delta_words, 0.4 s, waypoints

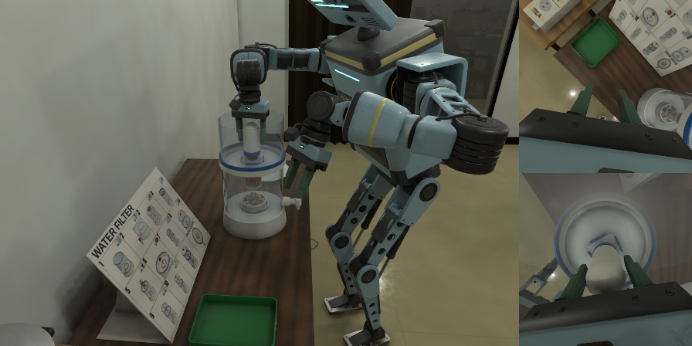R -38 440 1106, 0 100 1, -96 0 29, 65. L 71 447 780, -36 91 -19, -47 0 89, 44. Base. Camera 761, -1 46 89, 100 3 0

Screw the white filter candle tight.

R right 0 tipaway 0 close 21 L right 0
